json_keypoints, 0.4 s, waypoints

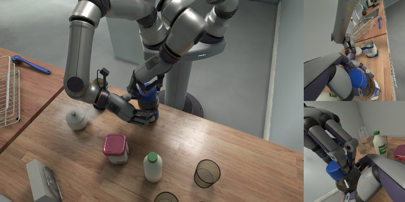R 511 -282 86, -35 77 -53, 92 38 -6, 68, tips 16 6 137, 26 92 138, 5 89 138, -15 85 134. L 504 -275 164, 1 0 -100, -12 99 0, 55, tips 17 -16 137, 26 -88 138, 5 -88 138, -11 -28 71. Camera 928 -320 654, -61 8 -79, 16 99 -2
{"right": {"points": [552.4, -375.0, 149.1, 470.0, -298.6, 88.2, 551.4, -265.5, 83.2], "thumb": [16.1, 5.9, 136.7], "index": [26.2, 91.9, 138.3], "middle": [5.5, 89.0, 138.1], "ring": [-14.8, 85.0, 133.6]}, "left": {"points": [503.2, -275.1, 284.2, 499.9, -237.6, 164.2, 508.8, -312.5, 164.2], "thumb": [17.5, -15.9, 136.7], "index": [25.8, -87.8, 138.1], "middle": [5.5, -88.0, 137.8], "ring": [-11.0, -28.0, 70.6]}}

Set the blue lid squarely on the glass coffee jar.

{"right": {"points": [553.3, -375.3, 149.5, 477.5, -296.3, 88.2, 545.0, -268.7, 83.9], "thumb": [18.5, 49.8, 128.8], "index": [24.2, 65.2, 134.2], "middle": [5.5, 72.5, 134.0], "ring": [-14.1, 80.4, 133.0]}, "left": {"points": [503.3, -275.9, 282.2, 501.5, -245.0, 162.4, 505.8, -305.3, 162.0], "thumb": [19.6, -57.6, 124.7], "index": [23.9, -66.2, 134.1], "middle": [5.5, -66.3, 131.4], "ring": [-10.9, -27.7, 71.0]}}
